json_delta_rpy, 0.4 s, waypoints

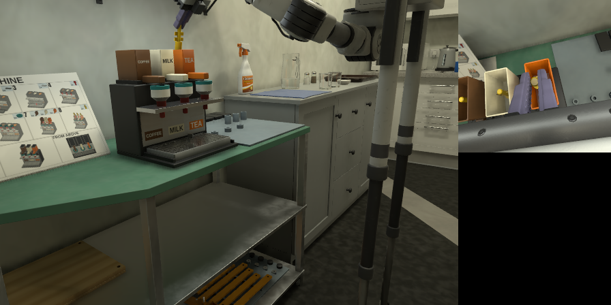R 746 326 1212, 71 0 -71, 0 -100 1, 11. Base. Camera -147 1172 1103, 61 -74 -27, -78 -63 -3

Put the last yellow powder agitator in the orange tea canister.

{"arm": {"position": {"x": 15.4, "y": 0.4, "z": -30.9}, "rotation": {"roll": -0.1, "pitch": 10.6, "yaw": 0.3}, "grip": 0.00}, "base": {"forward": 0.0, "left": 0.1, "turn_left": 0.0}}
